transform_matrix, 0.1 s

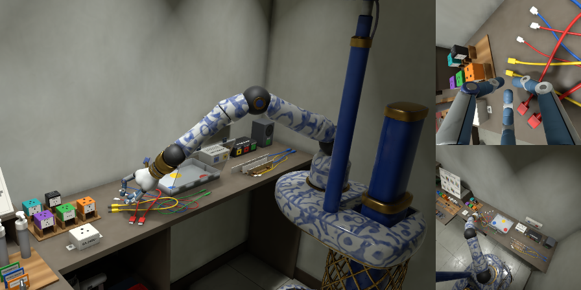R 468 612 867, 52 45 -73, -55 -48 -69, 17, tips 0 -17 146, 14 8 146, -14 8 146. Base. Camera -658 1169 1556, 71 -61 -36, -64 -77 5
matrix: 0.658 -0.548 0.517 0.468 -0.753 -0.480 0.450 0.612 0.001 -0.685 -0.728 0.867; gripper: 0.017; thumb: 0.000 -0.017 0.146; index: 0.014 0.008 0.146; middle: -0.014 0.008 0.146
base: 0.000 0.000 0.000

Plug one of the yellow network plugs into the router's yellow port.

matrix: 0.665 -0.550 0.505 0.465 -0.747 -0.487 0.453 0.610 -0.003 -0.679 -0.735 0.856; middle: -0.015 0.008 0.146
